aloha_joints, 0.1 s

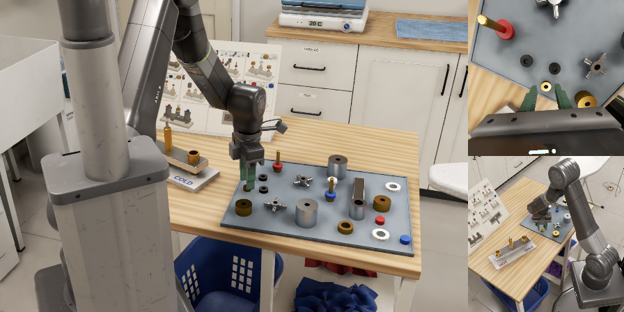R joints 53 45 95 0 40 43, 289 -411 38, 0 0 -100, -99 10 0, 36. Torso joints 481. Base. Camera -660 67 737, 78 -36 -51, -42 -91 0
[0.923, 0.790, 1.652, 0.000, 0.697, 0.749, 0.32, 0.481, 0.000, 0.000, 0.000]

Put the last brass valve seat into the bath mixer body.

[0.923, 0.816, 1.651, 0.000, 0.674, 0.749, 0.32, 0.481, 0.000, 0.000, 0.000]
